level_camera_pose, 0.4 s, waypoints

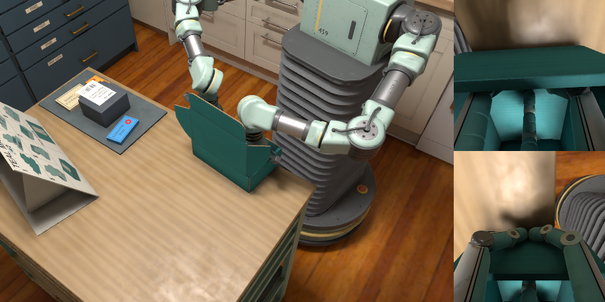R -68 1008 900, -3 100 2, 95 2 32, 9, tips 0 -12 143, 9 3 141, -15 7 144. L 61 1013 777, 0 100 0, -25 0 -97, 22, tips 0 19 147, 16 -9 147, -16 -9 147. Base. Camera 1031, -1 77 64, 100 1 0
R483752475497600502595502532009t500500500i500500500m500500500 L515753444500600500475500403022t500500500i500500500m500500500 B500500500

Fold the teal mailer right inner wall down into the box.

R483743475504600496595497532038t500486504i514512505m494505503 L516756444500600500475500403033t500503500i505492504m494502502
